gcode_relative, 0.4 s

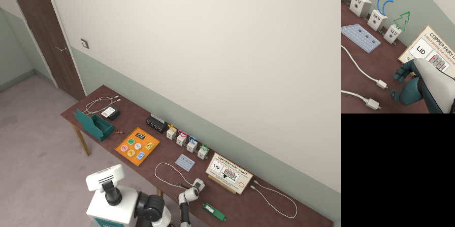R 360 -419 62, 17 -8 -98, 92 -35 19, 25, tips 15 27 124, 24 67 126, 6 66 125, -10 40 65, -22 39 59. Base. Camera -302 -286 1617, 65 10 -76, 20 -98 4

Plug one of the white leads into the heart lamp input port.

G91 G1 X17.6 Y14.9 Z-29.7 A7.3 B7.3 C0.4 S25.6
M100 (ring) 0.0 0.0 1.1
